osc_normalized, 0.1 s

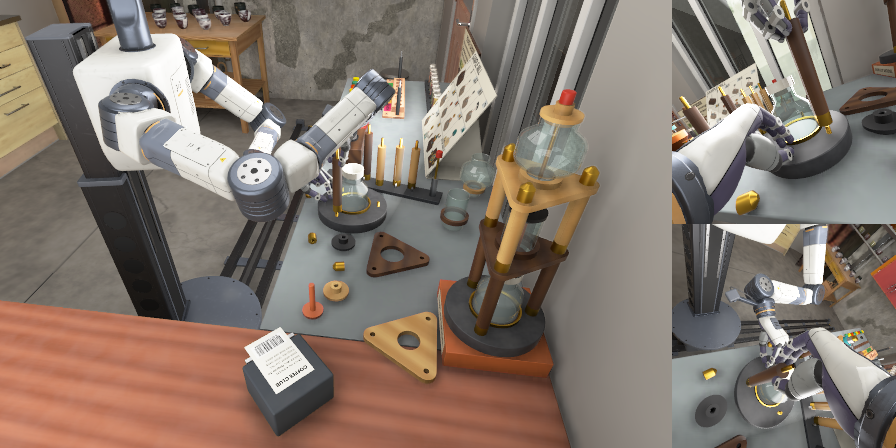R 505 -141 207, 0 0 -100, -53 85 0, 18, tips 15 29 124, 24 61 125, 6 62 125, -10 42 56, -22 42 51. L 482 -66 47, 59 -22 -77, -80 -13 -58, 4, tips 15 -38 124, 24 -56 126, 6 -56 125, -10 -40 66, -22 -39 59. Base. Camera 425 -1056 710, 7 79 -61, 100 -9 0

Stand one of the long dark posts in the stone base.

[-0.003, 0.001, -0.012, 0.000, 0.000, 0.000, 0.92, 0.000, 0.000, 0.000, 0.000, 0.000, 0.000, 0.000, 0.000, 0.000, 0.000, 0.000, 0.000, 0.000, 0.000, 0.000, 0.002, -0.001, -0.007, 0.000, 0.000, 0.000, 0.51, 0.000, 0.000, 0.000, 0.000, 0.000, 0.000, 0.000, 0.000, 0.000, 0.000, 0.000, 0.000, 0.000, 0.000, 0.000, 0.000, 0.000, 0.000]
